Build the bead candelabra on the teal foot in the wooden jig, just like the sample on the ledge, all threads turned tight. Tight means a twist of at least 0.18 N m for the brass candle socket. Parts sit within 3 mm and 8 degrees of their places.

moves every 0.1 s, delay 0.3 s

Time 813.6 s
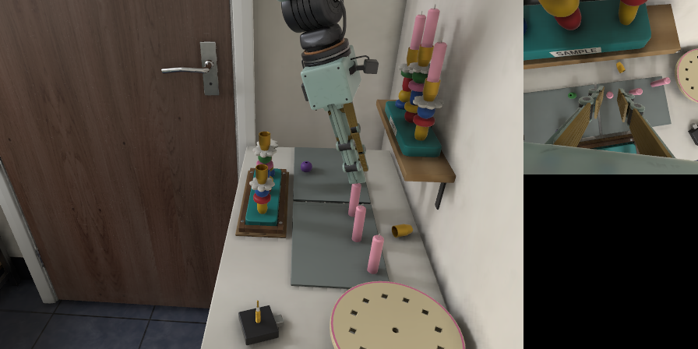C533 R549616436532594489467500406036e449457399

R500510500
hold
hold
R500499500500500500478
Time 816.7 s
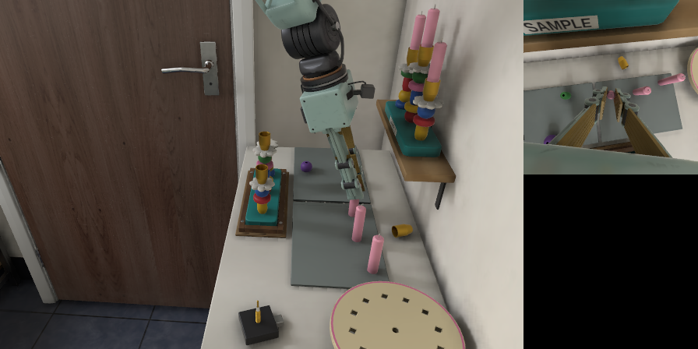C533 R549628436532594489467500406029e453464401

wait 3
R500483500
R500467500500500500506
R499466500
R500481500
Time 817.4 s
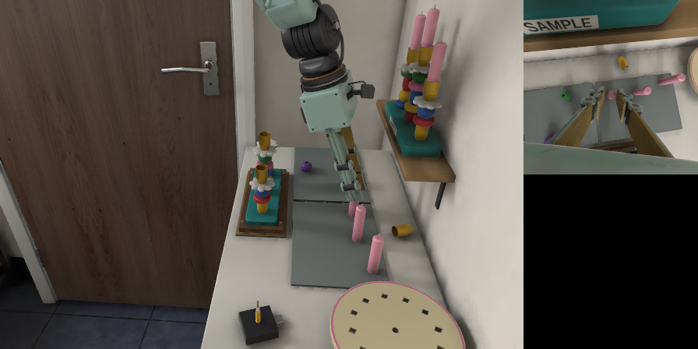C533 R549628436532594489467500406030e452462401

R500494500
hold
hold
hold
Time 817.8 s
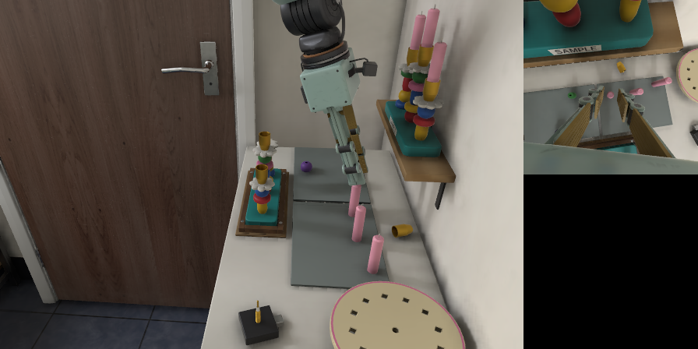C533 R549616436532594489467500406036e449456399

hold
hold
R501515500
R501529500
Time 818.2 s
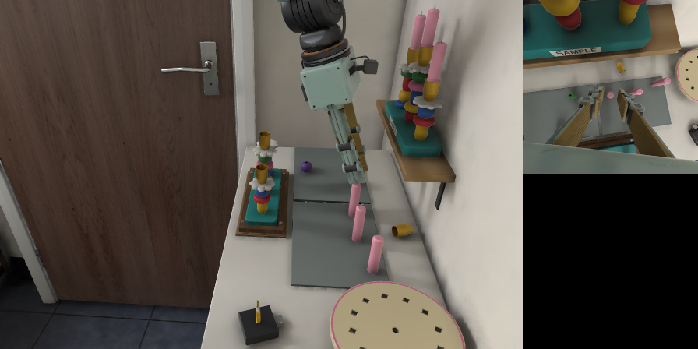C533 R549616436532594489467500406036e449456399

R501533500
R499522500
R499510500
hold
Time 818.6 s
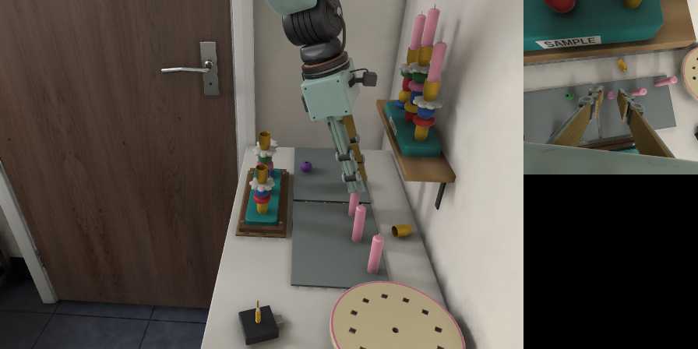C533 R549625436532594488467500406036e452462401

hold
R500500500500500500478
hold
R500500500
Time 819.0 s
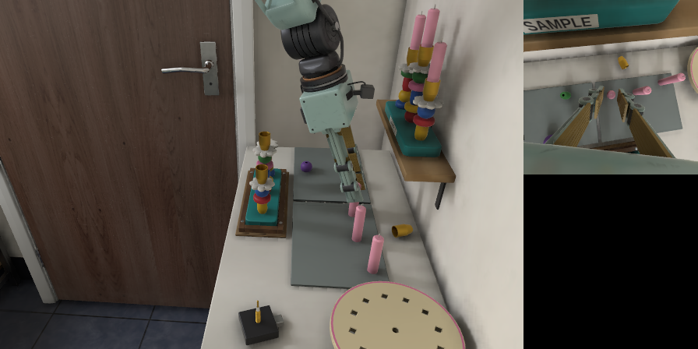C533 R549628436532594489467500406036e453464401

hold
hold
hold
R500500500500500500493
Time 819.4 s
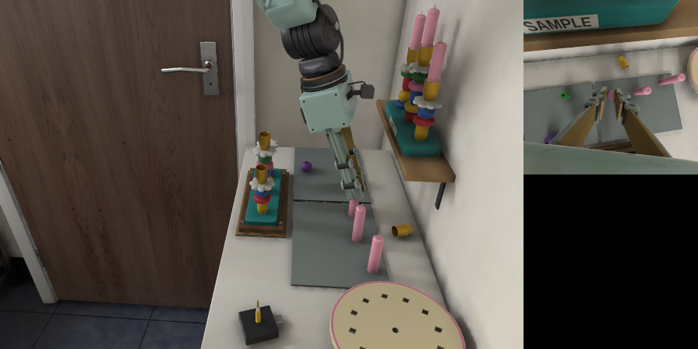C533 R549628436532594489467500406018e453464401

R500500500500500500504
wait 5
R500491500
R500484500
R500490500
R501504500
R501512500
R500510500
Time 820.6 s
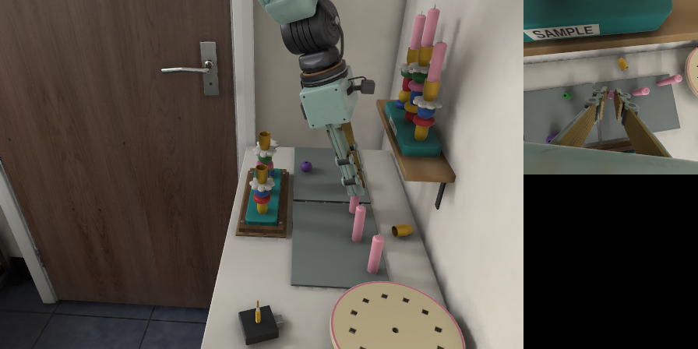C533 R549624436533594489467500406018e451461400

hold
R500502500
hold
hold
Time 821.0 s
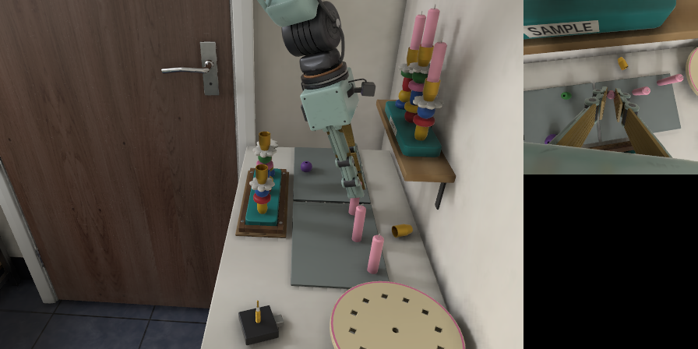C533 R549628436532594488467500406018e453464401

R500500500500500500511
hold
hold
hold
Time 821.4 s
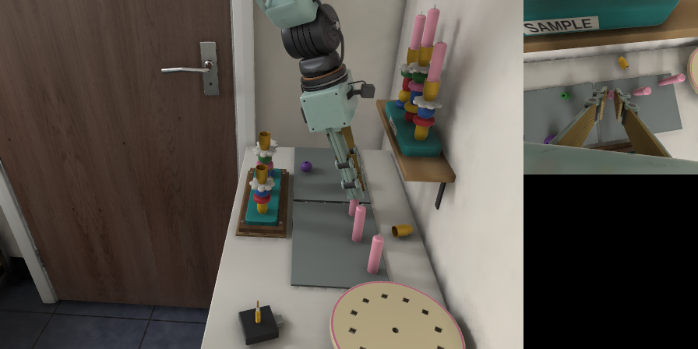C533 R549628436532594489467500406019e453464401

hold
hold
hold
hold
R500484500
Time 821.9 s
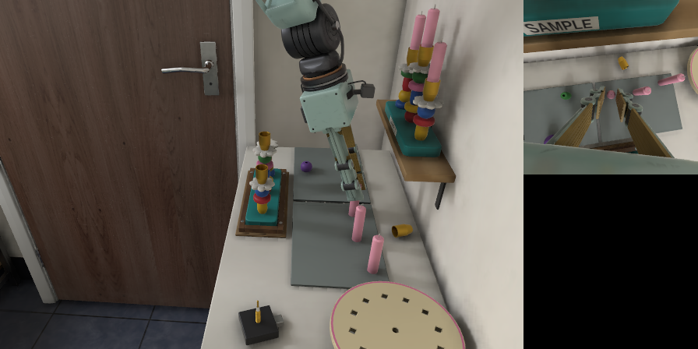C533 R549628436532594489467500406030e453464401

R499468500500500500506
R499467500
R500480500
R500494500
R500497500
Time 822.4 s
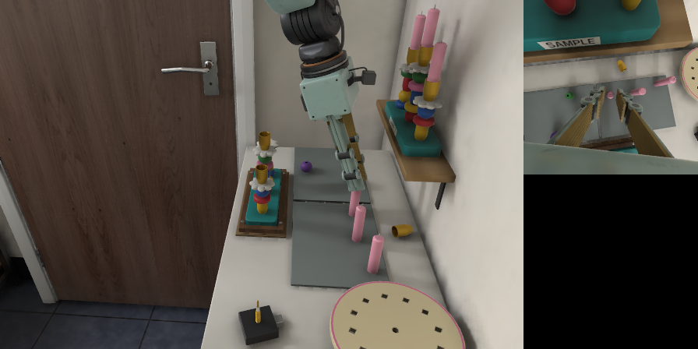C533 R549617436533594489467501406030e449457399

hold
hold
hold
R500500500
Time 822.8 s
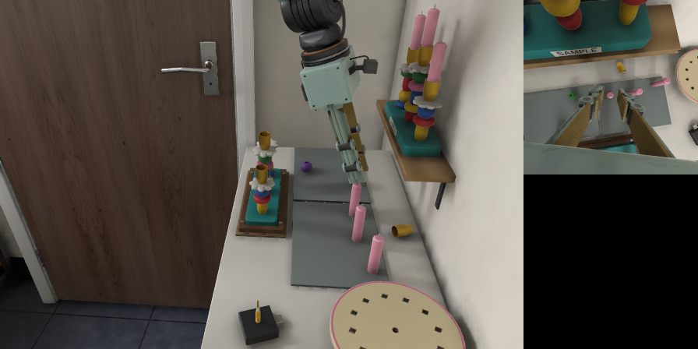C533 R549616436532594489467500406036e449456399

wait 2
R500515500
R500530500
R501533500
R500522500
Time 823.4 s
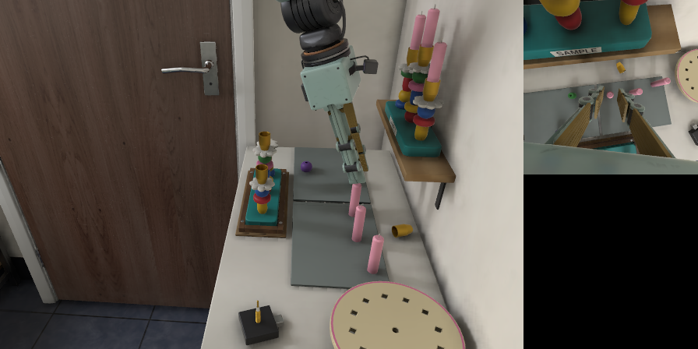C533 R549617436532594489467500406036e449457399

R500509500
hold
hold
R500500500500500500478
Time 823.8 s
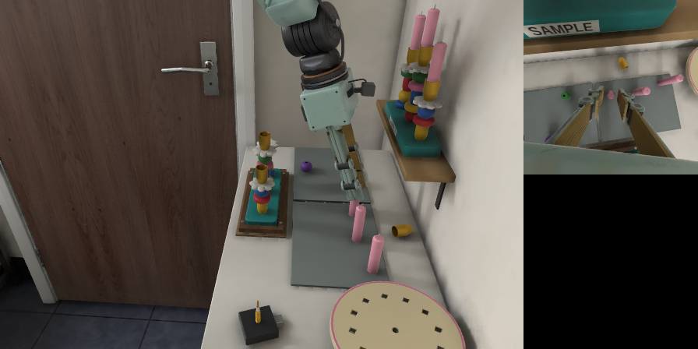C533 R549628436532594488467500406036e453464401

hold
hold
hold
hold
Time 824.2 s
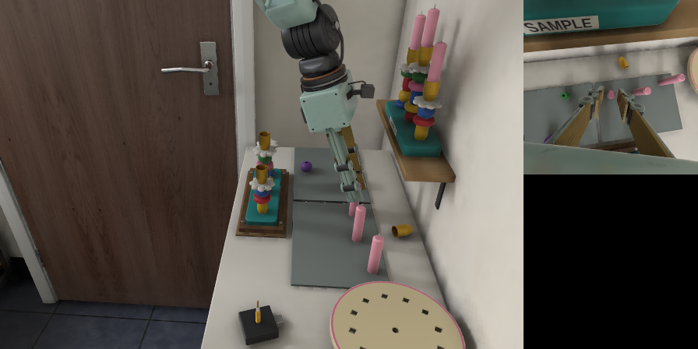C533 R549628436532594488467500406036e453464401

hold
hold
R500500500500500500493
R500500500500500500504
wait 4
R500491500
R500484500
R499490500
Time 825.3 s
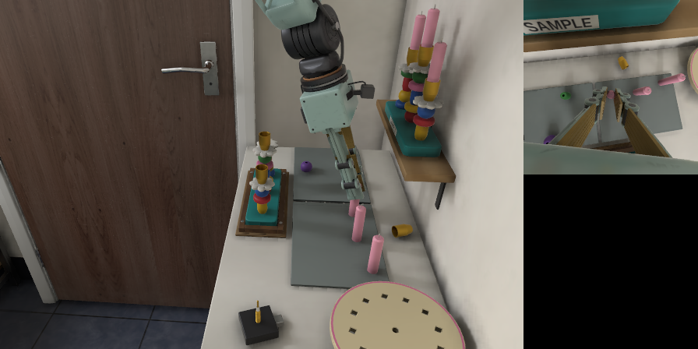C533 R549628436532594488467500406018e453464401

R500504500
R500511500
R500509500
R500506500
